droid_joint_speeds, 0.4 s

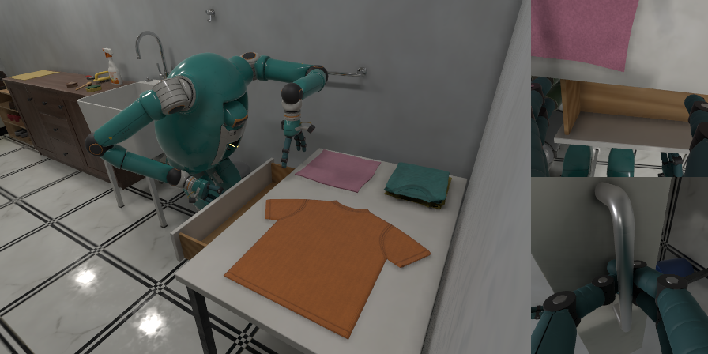R joints -33 38 -29 127 -106 -26 -58, 217 -219 689, 91 19 -36, -37 2 -93, 0, tips 0 0 141, 12 -3 143, -12 1 145. L joints 107 28 -70 95 -95 93 0, 435 -62 860, 0 0 -100, 0 -100 0, 126, tips 0 75 145, 12 -74 147, -12 -74 147. Torso joints 403. Base. Camera 927 -1049 1408, -46 73 -50, 86 50 -6

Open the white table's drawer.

[-0.03, 0.04, -0.06, -0.01, -0.09, -0.08, 0.07, 1.00, 0.000, 0.000, 0.000, 0.000, 0.000, 0.000, 0.000, 0.000, 0.000, 0.00, 0.00, 0.00, 0.00, 0.00, 0.00, 0.00, 0.00, 0.000, 0.000, 0.000, 0.000, 0.000, 0.000, 0.000, 0.000, 0.000, 0.000, 0.000, 0.000, 0.000]
